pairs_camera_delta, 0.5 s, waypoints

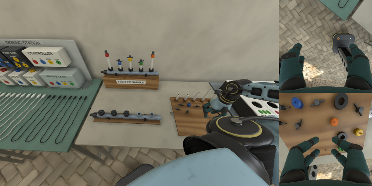R 420 126 567, -1 68 73, 98 17 -14, 30, tips 18 -23 131, 19 23 131, -19 23 131, -19 -24 131. L -463 236 218, 0 68 73, 87 -36 34, 112, tips 19 66 131, 19 -66 131, -19 -66 131, -19 66 131. Base. Head -29 47. Camera 1389, 0 -68 -73

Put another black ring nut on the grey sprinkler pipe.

R: position x=+62 y=+23 z=+3 rotation rx=+0.1 ry=-7.1 rz=-8.4 grip=+1 thumb thumb_x=+0 thumb_y=+0 thumb_z=+0 index index_x=+0 index_y=+1 index_z=+0 ring ring_x=+0 ring_y=+0 ring_z=+0 | L: position x=+0 y=+0 z=+0 rotation rx=+0.0 ry=+0.0 rz=+0.1 | base forward=+0 left=+0 turn_left=+0.0 | head pan=+0.1 tilt=+0.0
